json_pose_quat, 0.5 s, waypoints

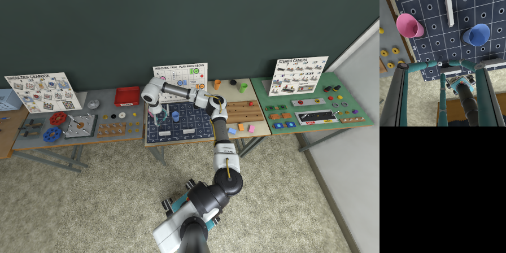R 608 -175 134, 0 1 -100, -95 -31 0, 39, tips 0 -25 199, 22 13 199, -22 13 199. Base. Head -36 62. Camera 67 -44 1031, 37 -27 -89, -59 -81 0
{"arm": {"position": [0.608, -0.175, 0.134], "rotation": [0.004, -0.810, 0.586, 0.001], "gripper": 0.039, "thumb": [0.000, -0.025, 0.199], "index": [0.022, 0.013, 0.199], "middle": [-0.022, 0.013, 0.199]}, "base": [0.000, 0.000, 0.000], "head": [-0.631, 1.084]}

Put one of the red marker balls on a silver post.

{"arm": {"position": [0.516, -0.345, 0.166], "rotation": [0.001, -0.766, 0.643, -0.001], "index": [0.023, 0.014, 0.199]}, "head": [-0.628, 1.084]}
